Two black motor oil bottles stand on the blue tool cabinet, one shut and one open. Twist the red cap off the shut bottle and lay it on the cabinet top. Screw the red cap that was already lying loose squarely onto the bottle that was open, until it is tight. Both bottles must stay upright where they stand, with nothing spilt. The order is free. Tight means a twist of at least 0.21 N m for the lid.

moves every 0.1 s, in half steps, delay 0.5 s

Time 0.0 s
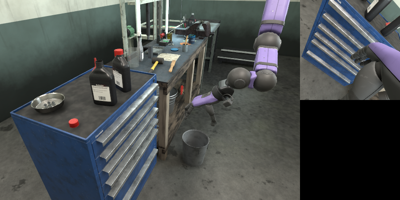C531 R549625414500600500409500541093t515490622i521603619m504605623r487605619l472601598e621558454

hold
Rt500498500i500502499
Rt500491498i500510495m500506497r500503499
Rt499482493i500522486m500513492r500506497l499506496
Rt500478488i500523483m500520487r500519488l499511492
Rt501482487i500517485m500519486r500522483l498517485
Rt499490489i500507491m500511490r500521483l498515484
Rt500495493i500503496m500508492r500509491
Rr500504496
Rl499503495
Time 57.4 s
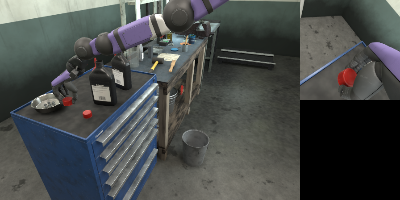C531 R415600415500600500400500509032t515520622i521568623m504568623r488561620l472563608e521522408

R531432565500478500500
R532422567503474499500
R536422572505476498500
R537424570505476498500
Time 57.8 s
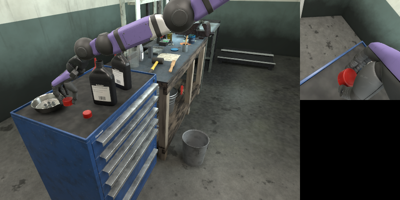C531 R415600415500600500400500509032t515520622i521568623m504568623r488561620l472563608e521522408

R534428567507476499500
R533432566506478501500
R529438559503478499500
R529444559499478497500
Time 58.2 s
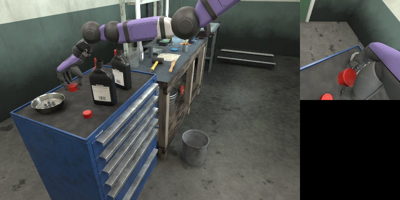C531 R421587426500600501400500494032t515520622i521568623m504568623r488561620l472563608e529529417

R525450555494476494500
R526460553489476492500
R525460555488478493500
R530466557489480494500
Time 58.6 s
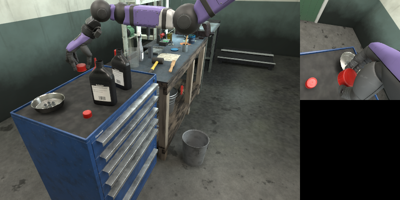C531 R428572440499600506402500478032t515520622i521568623m504568623r488561620l472563608e531527428

R528488549496486500500
R521510537500492504500
R514518517502496505500
R502506508
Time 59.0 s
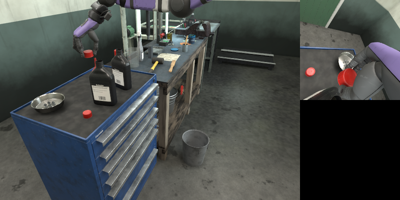C531 R434562451501600503407502462032t515520622i521568623m504568623r488561620l472563608e527514442

R500502500500500500500
hold
hold
R507516483
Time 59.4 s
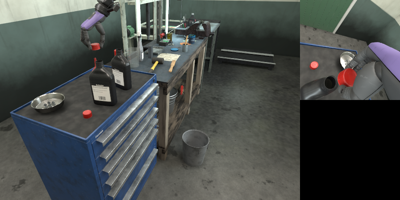C531 R439560461501600500412501452032t515520622i521568623m504568623r488561620l472563608e528503452

R513532468
R513542473
R504534493
R501524503
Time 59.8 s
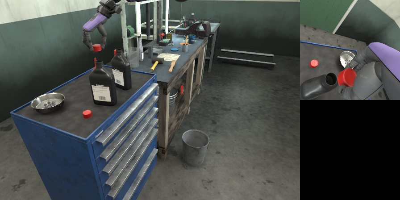C531 R440561463500600500412500452032t515520622i521568623m504568623r488561620l472563608e529504452

R500518500
hold
R500502500
hold
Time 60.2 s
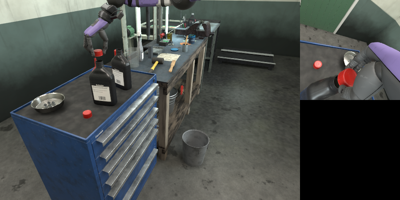C531 R442566458500600500412500452032t515520622i521568623m504568623r488561620l472563608e530511449

hold
R500504500
R500510500
R500514500500506500500
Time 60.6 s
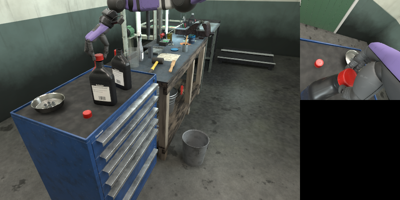C531 R442570458500600500412500452032t515520622i521568623m504568623r488561620l472563608e531513448

R497514501500512500500
R498516499500518500500
R500516500500522500500
R500514500500528500500
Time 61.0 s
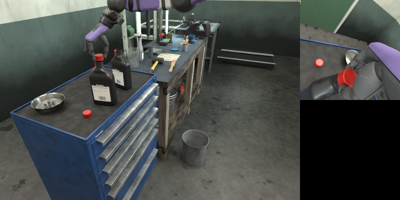C531 R442571458500600500412500452032t515520622i521568623m504568623r488561620l472563608e531513448

R499510502500530500500t501513497i500492498m500496499
R500508500500520500500t500504500i500497500m500499500
Rt500499500i500501500m500501500r500501500l500501500
Rt500498500i499502500m500502500r500503500l500503500
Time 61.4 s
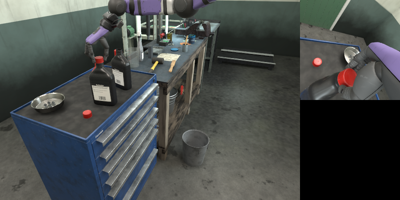C531 R442574458500600500408500461032t515520622i521568623m504568623r488561620l472563608e533517446

Rt500497500i500504500m500503500r500504500l500504500
Rt500496500i500507500m500504500r500505500l500505500
Rt500490500i500513499m500513500r500514500l500516499
Rt500483500i500519498m500516500r500523500l500521497
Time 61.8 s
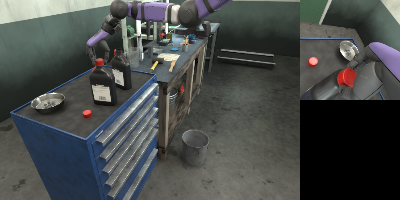C531 R441575458500600500403500477034t515520622i522568623m504568623r488561620l472563608e537526441

Rt500480500i500523497m500524500r500527501l499522495
Rt500475496i500524493m500526498r500526499l499525490
Rt500477494i500525489m500529492r500525495l500523488
Rt500478492i500523487m500528486r500527488l499525482
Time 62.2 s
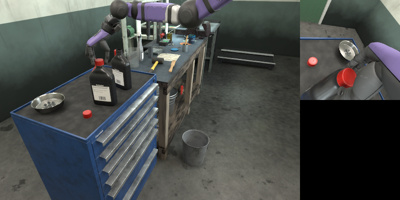C531 R441575458500600500403500477042t515516622i521574624m504572623r488566620l472568608e537526441

Rt499477487i500523483m500526482r500529482l498520482
Rt499483487i500514488r500520486
Rt500490490i500510490
Rr500505495l499504494
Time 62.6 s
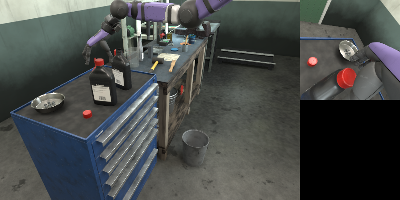C531 R441575458500600500403500476093t515490621i521602620m504601623r488598620l471598601e537526441

Rr500503497
hold
hold
hold
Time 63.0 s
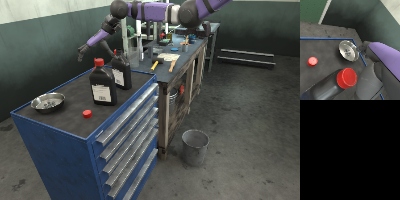C531 R441575458500600500403500476093t514465608i521627603m503630605r488629603l469621581e537526441

R500512500503494495500
R502524501505490487500
R504536502505486482500
R506544501506484481500
R507548499506482485500
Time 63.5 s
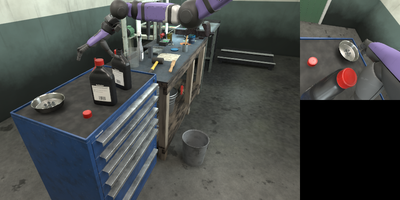C531 R441575458500600500403500476093t514463605i521630599m503632603r487632600l468624577e537526441

R504544500504482489500
R509546500
R508542498501500498500
R512534495500526500500
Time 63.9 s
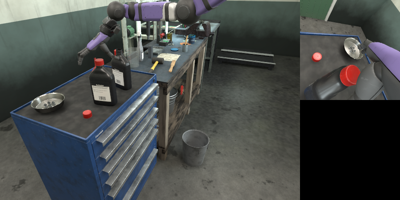C531 R442580459508600503405508471093t514464605i521630599m503632603r487632599l468624577e534522442

R512528495501550498500
R515530492500566496500
R513530493498574495500
R513530493498574495500t501499500
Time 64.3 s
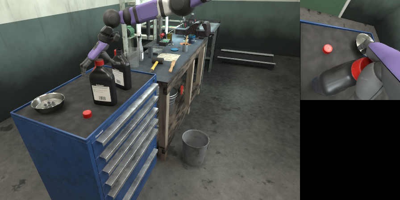C531 R443589459516599507410517461093t514464605i521630599m503632603r487632599l468624577e529516443

R515530492497568494500
R515530492498564492500
R515530494498564492500t499500499
R515530490498564492500
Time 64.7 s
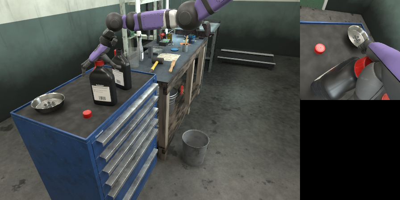C531 R443591459514599502401514496093t514463605i521630599m503632603r487632599l468624577e538532432

R515530492498568492500
R516530491498572492500
R515514494497556494500
R509490496497528494500
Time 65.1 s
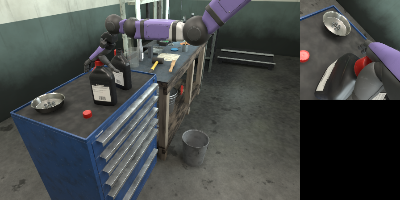C531 R443591458513599494408514537093t516462605i521630599m503632603r487632599l468624577e540538423

R504482500498490495500
R496484503498456499500
R500494504500438500500
R501498503500438500500
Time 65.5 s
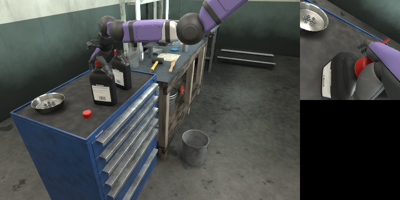C531 R442591458508599487440515579093t515463605i521630599m503632603r487632599l468624577e529531414

R499496502499444502500
R501498503499450502500
R501500503497450501500t501500500
R499498502497448501500
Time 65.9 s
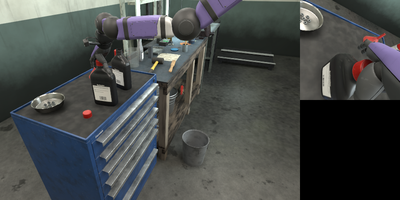C531 R443588458512598488430517569093t514463605i521630599m504632603r487632599l468624577e533533416

R501498503499444502500
R500498500497442501500
R499498502497438501500
R498496504497434501500
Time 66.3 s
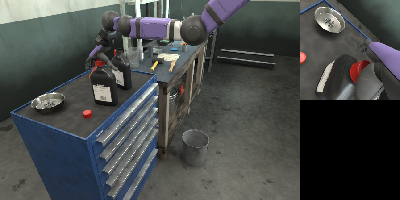C531 R444588458516598494410517540093t514463605i521630599m504632603r487632599l468624577e538536422

R500502500497436501500
R503520499497458501500
R510542494497488501500
R510538494498524499500
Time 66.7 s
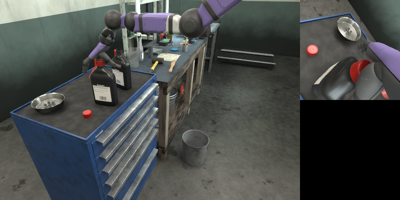C531 R444588459518598501402518502093t515463605i521630599m504632603r487632599l468624577e537531432

R511532492498550499500
R512530491499566497500t499500500
R514530492497574496500
R512530491497574496500
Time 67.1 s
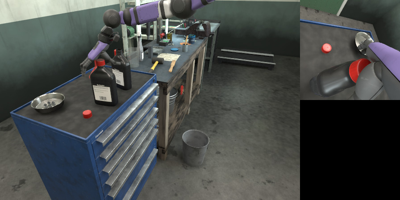C531 R443590459516598507409517461093t515463605i521630599m504632603r487632599l468624577e530517442

R512532491499570497500
R512532491500566496500
R514530492498564495500
R515530490498562495500
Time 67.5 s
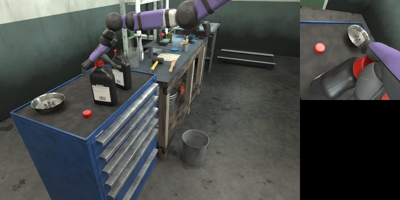C531 R443591459516599502401516495093t515463605i521630599m504632603r487632599l468624577e538532432

R515530490498566495500
R515530490499574493500
R512514491501558494500
R507490495501528494500t501500500
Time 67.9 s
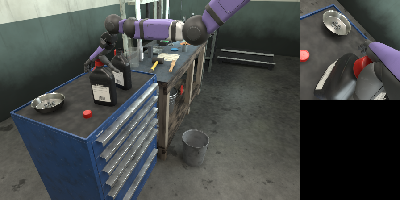C531 R443591458513599494408515537093t515463605i521630599m504632603r487632599l468624577e539537423

R503482499500490496500
R497484501500456500500
R501496503500438500500
R501498503499438502500
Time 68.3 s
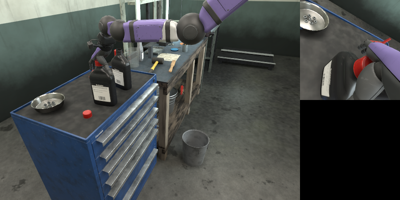C531 R443591458509599486436516575093t515463605i521630599m504632603r487632599l468624577e532532415

R498496504499444502500
R501498503499448502500
R499498502499450502500
R501500503499448502500
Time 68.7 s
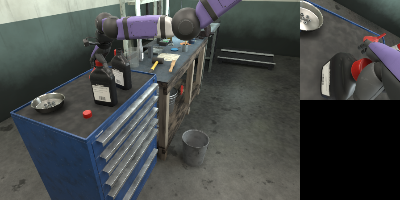C531 R443588458512598487434517573093t515463605i521630599m504632603r487632599l468624577e530531415

R499498502497444501500
R499498502497442501500
R499496502497438501500
R500498500497432501500
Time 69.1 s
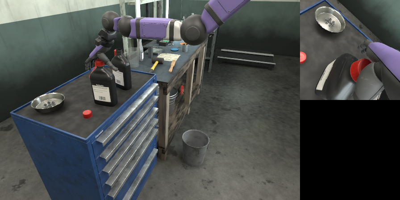C531 R443588458517598495408517535093t515463605i521630599m504632603r487632599l468624577e538536424

R501502503497436501500
R505524498497462501500
R509540496497492501500
R509534496500526500500
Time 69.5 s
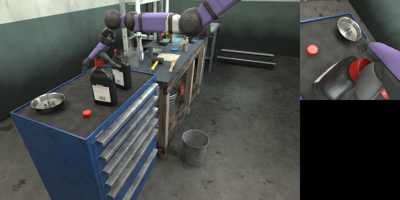C531 R444588459517598502402518495093t515463605i521630599m504632603r487632599l468624577e535527435

R512530495499550497500t499500500
R514530492498566495500
R513530493498574495500
R514532492498574495500
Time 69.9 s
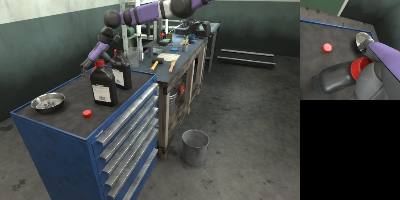C531 R444590459516599507410517461093t515463605i521630599m504632603r487632599l468624577e530517442

R514530492497570494500
R513530493497566494500
R513530493499564493500
R514530492499564493500
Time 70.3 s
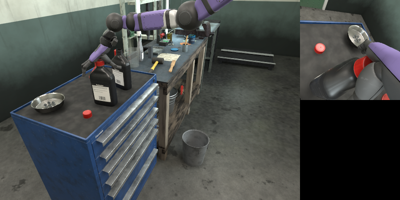C531 R443591459515599503402515489093t515463605i521630599m504632603r487632599l468624577e536529435

R514530492498568492500
R513530493498572492500
R510514494498558492500
R506490497
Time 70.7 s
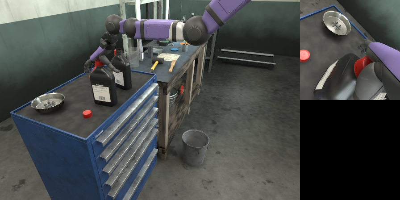C531 R443591458512599493410514542093t515463605i521630599m504632603r487632599l468624577e539538420

R503478499498488495500
R497474501500450500500
R498482504499434502500
R501492503500440500500
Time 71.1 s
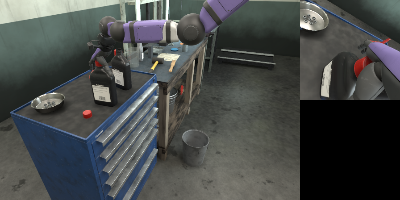C531 R443591458508599488436515575093t515463605i521630599m504632603r487632599l468624577e532533415

R501496503500448500500
R500498500499452502500
R502500501497468501500
R500498500497486501500
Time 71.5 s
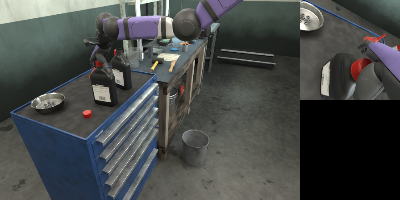C531 R443588458511599488433516572093t515463605i521630599m504632603r487632599l468624577e531532415

hold
R500500500
hold
R504510502
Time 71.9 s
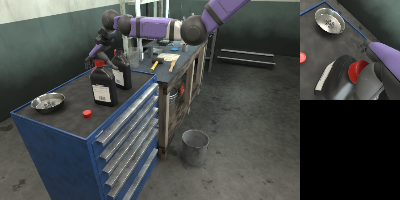C531 R443587458516599495410517539093t515463605i521630599m504632603r487632599l468624577e538536422

R506522506
R510536503498504499500
R513544498500508500500
R514540496500514500500
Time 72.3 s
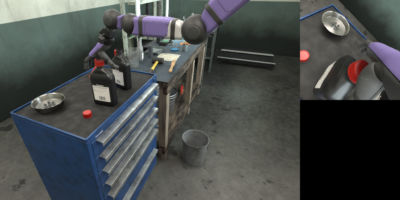C531 R443587458516599495407517533093t515463605i521630599m504632603r487632599l468624577e539536424

R520544493499522497500
R524548490498532495500
R525552488498540492500t501500500
R527554488498540492500
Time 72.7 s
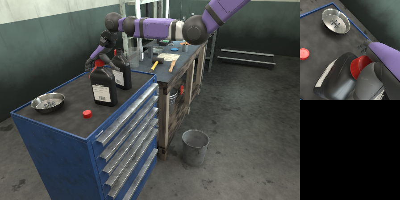C531 R445591459516599494408517534093t515463605i521630599m504632603r487632599l468624577e539537424

R527556488498538492500
R527556488497538489500
R527554488497540489500
R530554487499538490500
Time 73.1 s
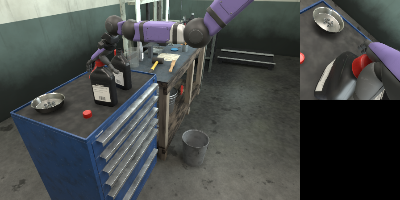C531 R444591459511599492413513548093t515463605i521630599m504632603r487632599l468624577e540539420

R530554487499538490500
R528554486497540489500
R528554486496540491500
R530552487496528491500
